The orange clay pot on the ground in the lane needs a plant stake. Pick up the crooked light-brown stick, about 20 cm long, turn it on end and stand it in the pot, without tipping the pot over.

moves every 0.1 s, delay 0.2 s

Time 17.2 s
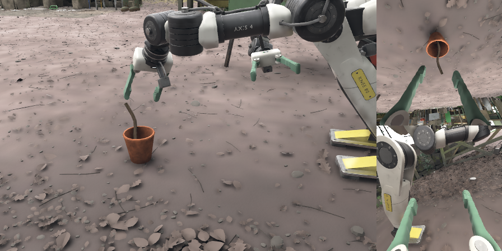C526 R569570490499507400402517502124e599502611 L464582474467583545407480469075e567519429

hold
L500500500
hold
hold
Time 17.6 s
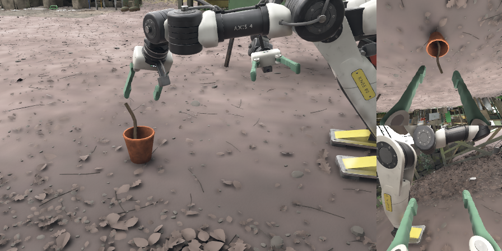C526 R569570490499507400402517502124e599502611 L464582474468583545407481469075e567519429

hold
hold
hold
hold
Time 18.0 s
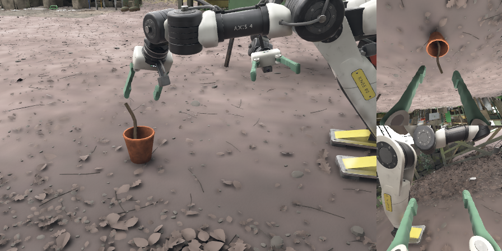C526 R569570490499507400402517502124e599502611 L464582474468583545407481469075e567519429

hold
hold
hold
hold
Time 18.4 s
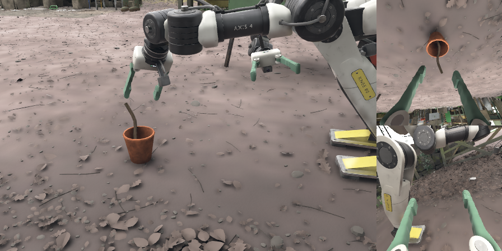C526 R569570490499507400402517502124e599502611 L464582474468583545407481469075e567519429

done
